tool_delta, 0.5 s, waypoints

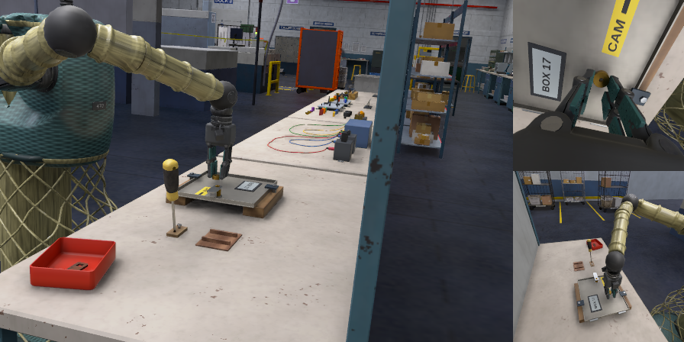R -88 394 1537, 0 100 0, -96 0 28, 25. Camera 466, 2 24 97, 100 -7 0

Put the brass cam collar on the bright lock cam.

R585465477500500500475
